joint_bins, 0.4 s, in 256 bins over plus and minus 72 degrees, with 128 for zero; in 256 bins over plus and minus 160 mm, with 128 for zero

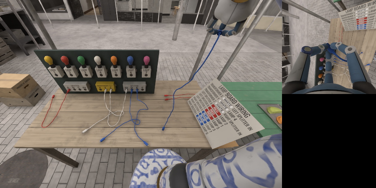R joints 92 28 130 70 -62 95 -138, 463 -141 656, 61 -35 -71, -61 37 -70, 12, tips 0 -11 145, 13 5 146, -15 7 146. Torso joints 569. Base. Head 0 46. Camera 21 151 775, 70 0 -72, 0 -100 0

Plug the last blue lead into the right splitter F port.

129 130 130 151 128 118 147 0 128 128 128 128 128 128 128 128 128 128 128 128 128 128 128
